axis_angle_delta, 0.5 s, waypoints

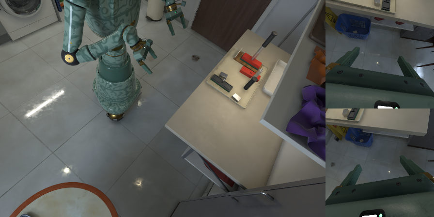R 384 -181 1004, 65 18 -73, 27 -96 0, 110. L 385 181 1007, 66 -18 -73, -26 -97 0, 110. Base. Camera 634 -837 1742, -8 51 -86, 88 45 18

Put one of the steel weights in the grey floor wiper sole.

right position: 0.0 0.0 0.0
left position: 0.0 0.0 0.0
base: 3.0 2.8 -1.9
